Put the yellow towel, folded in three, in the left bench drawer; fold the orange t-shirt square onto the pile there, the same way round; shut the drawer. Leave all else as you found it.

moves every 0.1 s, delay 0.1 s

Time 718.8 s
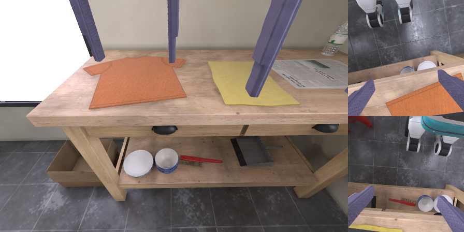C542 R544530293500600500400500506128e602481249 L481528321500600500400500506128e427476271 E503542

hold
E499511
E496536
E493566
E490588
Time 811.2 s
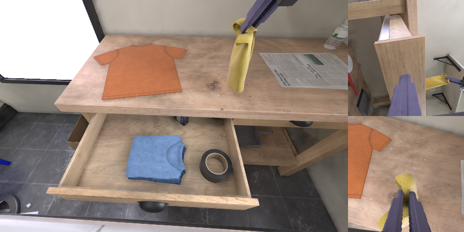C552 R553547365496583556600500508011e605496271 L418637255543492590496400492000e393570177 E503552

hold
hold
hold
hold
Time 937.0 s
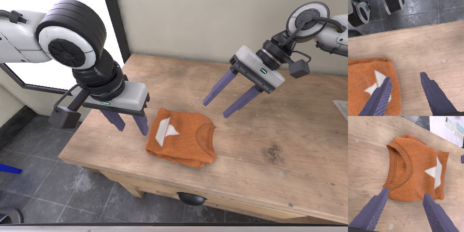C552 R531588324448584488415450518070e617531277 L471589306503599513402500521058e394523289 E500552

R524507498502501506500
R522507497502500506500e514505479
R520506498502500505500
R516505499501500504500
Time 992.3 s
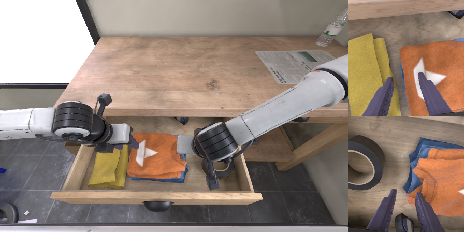C552 R515627310491592538401490501040e585529299 L458623311513596526599487499050e378547273 E500552

R506488504500500504500 L483476505500500498500
R507488505500500504507 L480476507500500498496
R508489505500500504500 L478477507
R508490505500500503504 L478479507499500499500
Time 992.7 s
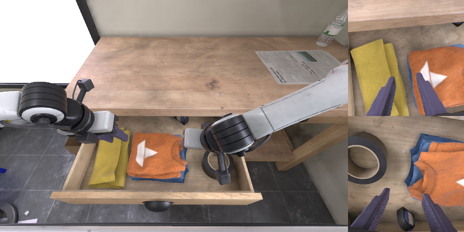C552 R517621311485591538401484501066e594526295 L451612314516595526599484499042e372542265 E500552

R508492505500500502500 L480481507
R506493505500500502500 L483484506500500499500
R503496503 L490491504
L497498501500500500497
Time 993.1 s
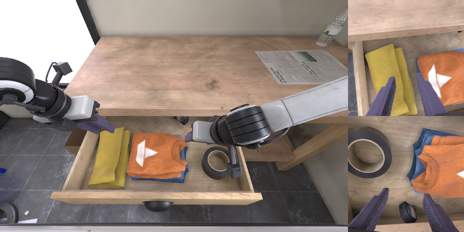C552 R521617314481591538402480501070e601524290 L442604316517595526598483498042e368538258 E500552

R501500500 L500500500500500500497
L500500500500500500497
hold
hold
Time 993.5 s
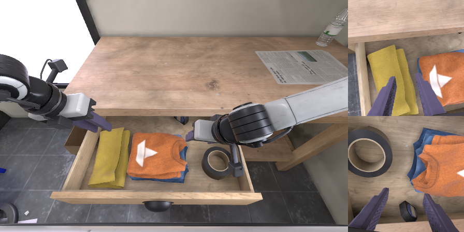C552 R521617314481591538402479501070e601523290 L441603317517595526598482498039e367538257 E500552

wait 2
R498500500498505501500
R497500499496509502496
R497501499495511502500e493499504
R497501498495512502494 Le500496501
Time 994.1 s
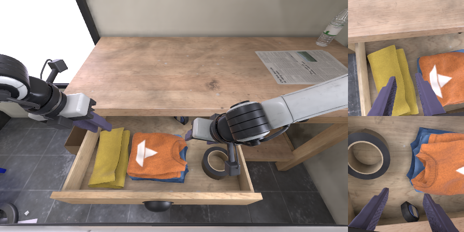C552 R520617314483591537403478508070e600524291 L441603317517595526598482498039e367538257 E500552

R497501498495512503500
R497502498495513503497
R497502498495513502500
R496501498495513502497
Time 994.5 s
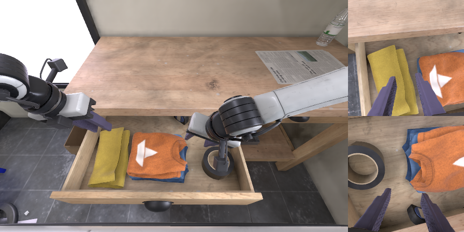C552 R519617313486594532407476528060e598524292 L441603317517595526598482498039e367537257 E500552

R496502499494514503500
R496502499494514503500
R496503498494515503500
R496503498494515503495
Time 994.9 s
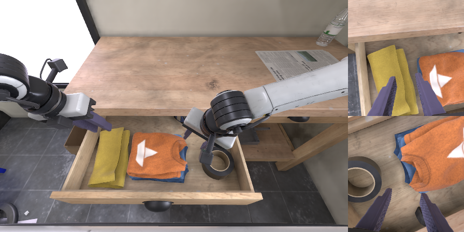C552 R517618312488596527416476549057e595526294 L441603317517595526598483498039e367537257 E500552

R496503498494515503500
R496503498494515503496
R496503498494516503500
R496504498494516503500e497503502
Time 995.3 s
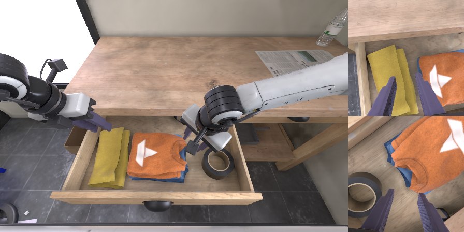C552 R515619311489597520432478570048e594529295 L441603317517595526598483498039e367537257 E500552

R496504499494516503500
R496504499494515503494
R495504498494515503500
R496505498494516503497
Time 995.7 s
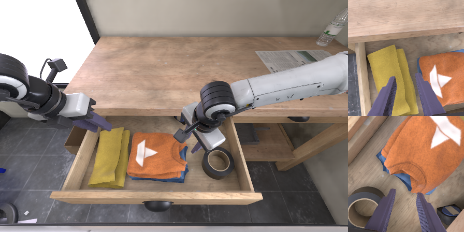C552 R514621311489599513452483586042e592531296 L441603317517595526598482498039e367537257 E500552

R496505499494516503500
R496504499493516504500
R496504498494515504500
R496505499494515503495
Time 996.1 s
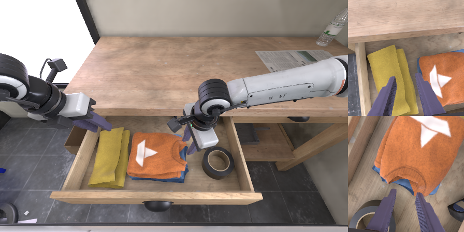C552 R512623310487599506475490596039e592534296 L441603317517595526598482498039e367537257 E500552

R496505499494515503500
R496505499495513503500
R496505500497509502500
R497506500
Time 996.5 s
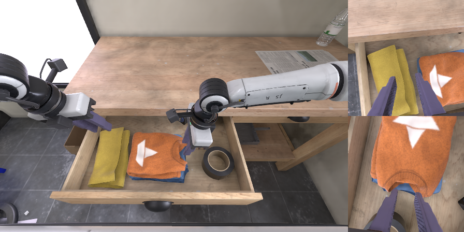C552 R510625309483599501498499600034e593538296 L441603317517595526598482498039e367537257 E500552

R497507500499501500500
R498508500
R498508500e495500502
R498508500e495500502
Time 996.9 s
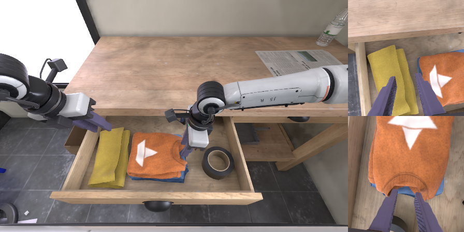C552 R509628309483598500502500600034e591540297 L441603317517595526598482498039e367537257 E500552

R498508501e497504501
R498508500
R499504500
hold
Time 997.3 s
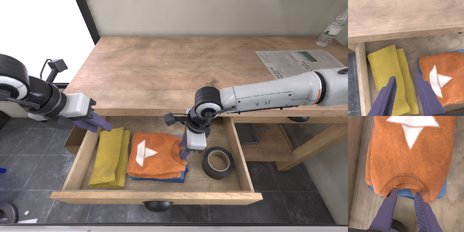C552 R508632309483598500501501600034e590541297 L441603317517595526598482498039e367537257 E500552

R500500500
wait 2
R500502500500500499500
R500503500500500498500
R499504500500500497500
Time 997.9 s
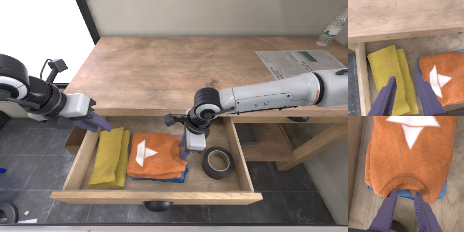C552 R508633309483599500501500600034e589541297 L441603317517595526598482498039e367537257 E500552

R499505501501500496500
R500506501500500495500
R500506500500500495500
R500506500500500495500
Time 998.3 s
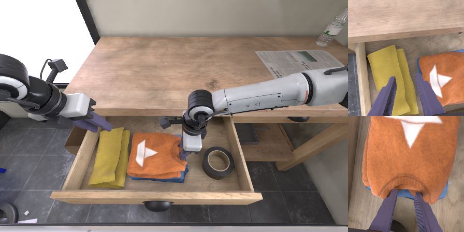C552 R508635310489599500501500600034e585542299 L441603317517595526598483498039e367537257 E500552

R500506500500500496500
R500506500500500496500
R500506500500500496500
R500505500500500496500
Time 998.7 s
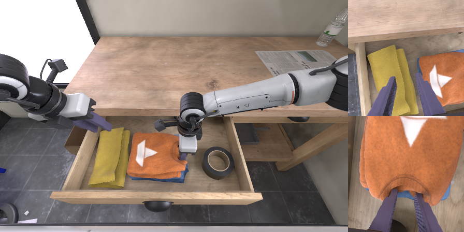C552 R508637310495600500501500600034e580543300 L441603317517595526598483498039e367537257 E500552

R500505500500500497500
hold
hold
R500503500
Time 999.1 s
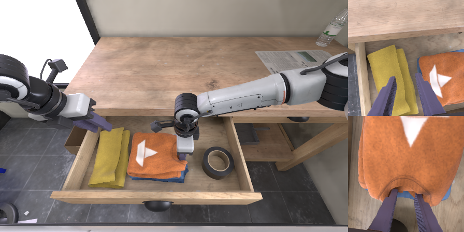C552 R507638310500600500501500600034e577543301 L441603317517595526598483498039e367537257 E500552

R500502500
hold
R500502500500500500504
hold
R501502500
hold
R501502500500500500505
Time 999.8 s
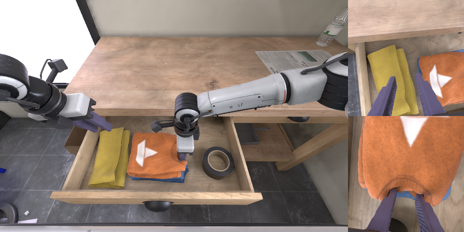C552 R508638310500600500501500600038e577542301 L441603317517595526598482498039e367537257 E500552

hold
R501502499500500499505
hold
R502502500500500500505
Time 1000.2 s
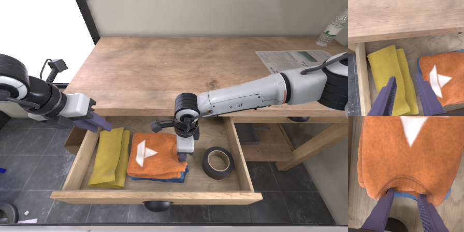C552 R508638310500600500501500600047e577542301 L441603317517595526598482498039e367537257 E500552

hold
R502502500500500500505
hold
R502502500500500500505
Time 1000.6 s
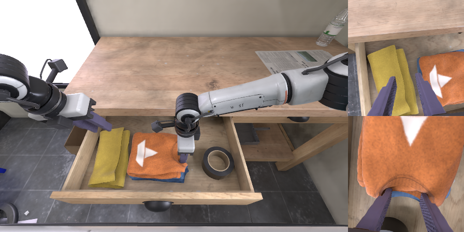C552 R508638310500600500501500600057e578542301 L441603317517595526598482498039e367537257 E500552

hold
R502502500
hold
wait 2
R503502500
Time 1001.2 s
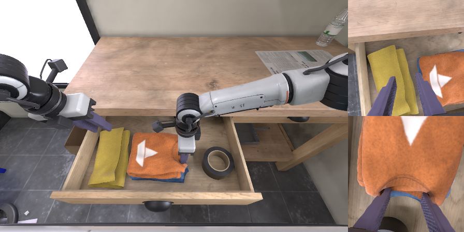C552 R508638310499600500501500600061e578542301 L441603317517595526598482498039e367537257 E500552

R505501500
R505501499
R505501499500500499497
R504499500
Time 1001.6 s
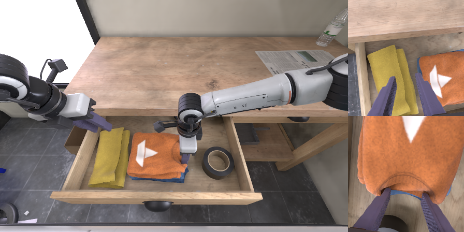C552 R510638310499600500501500600062e579542301 L441603317517595526598482498039e367537257 E500552

R503496500500500500490
R502493500500500500500
R502491500500500500496
R503488500500500502500
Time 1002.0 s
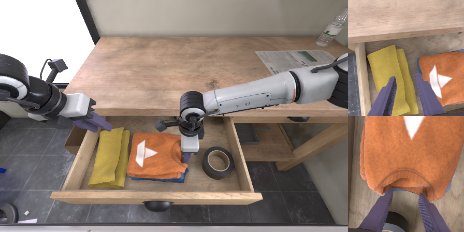C552 R511635310500600500501500600047e580541300 L441603317517595526598482498039e367537257 E500552

R504486500500500504500
R505487500
R505489499500500502500
R506488500500500503500
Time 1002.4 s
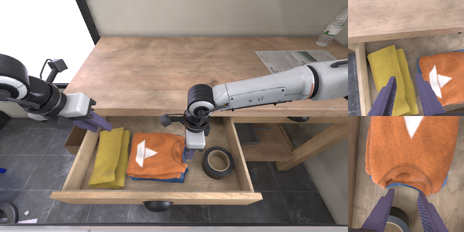C552 R513630310496600500501500600047e585538299 L441603317517595526598482498039e367537257 E500552

R507486500500500504500
R509485499500500503500
R509484499499500503500
R509482499499500504500
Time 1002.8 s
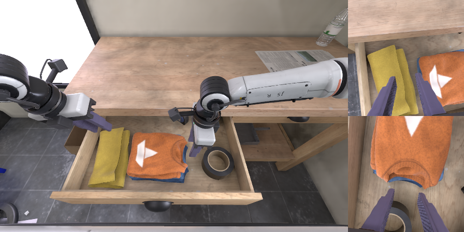C552 R516624309491600501501500600047e592536296 L441603317517595526598482498039e367537257 E500552

R509482499500500504500
R510482499500500504500
R509483500500500504500e516490489
R508484499500500503500e514491490
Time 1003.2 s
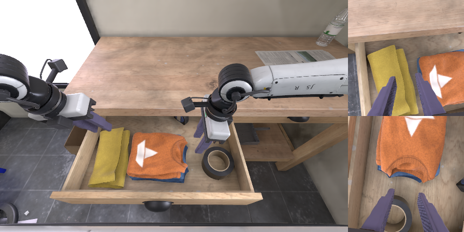C552 R520615309484599501502500600047e601533291 L441603317517595526598482498039e367537257 E500552

R508485499500500503500
R507488500
R506490500499500502500
R503494499
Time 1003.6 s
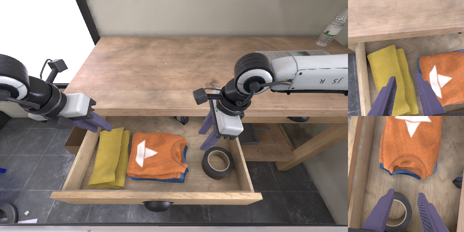C552 R524609309480598501502500600047e607530287 L441603317517595526598482498039e367537257 E500552

hold
hold
hold
R503499500500500500503 L493501498502501498500
R506497499500500501507 L485501495504503495495
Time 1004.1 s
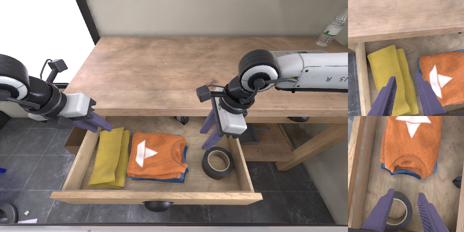C552 R524608308479598500502500600047e609530286 L441603317517595526598482498039e367537257 E500552

R507496497 L481501492505504494500
R508496497500500501506 L481502491505504494491
R509496497500500502500 L481503490504505493500
R509496497500500502505 L480503489505505492496
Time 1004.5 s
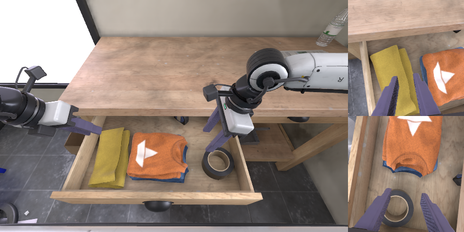C552 R527607308478598500502500600059e612530283 L434604314526591531596475492030e362537240 E500552

R510496497500500502500 L479503487506505492500
R511495497500500502505 L479503485506505492496
R512495497 L481503484506506492500
R512494496500500501506 L483504482506507491495
